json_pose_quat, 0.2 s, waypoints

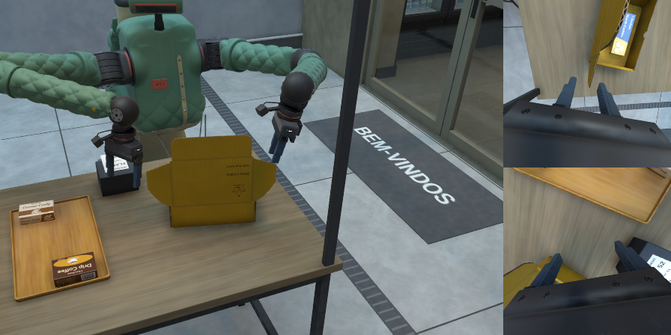R 757 -354 140, 11 -14 -98, -86 -50 -3, 98. L 978 33 249, -7 -25 -96, -95 33 -2, 40. Base. Camera 2112 -615 1036, -75 38 -54, 44 90 2
{"right": {"position": [0.757, -0.354, 0.140], "rotation": [0.032, 0.862, -0.498, 0.082], "gripper": 0.098}, "left": {"position": [0.978, 0.033, 0.249], "rotation": [0.103, 0.574, -0.808, 0.084], "gripper": 0.040}, "base": [0.000, 0.000, 0.000]}

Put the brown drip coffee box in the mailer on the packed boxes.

{"right": {"position": [0.796, -0.414, 0.136], "rotation": [0.035, 0.814, -0.576, 0.068]}, "left": {"position": [0.978, 0.033, 0.248], "rotation": [0.104, 0.574, -0.808, 0.084]}}
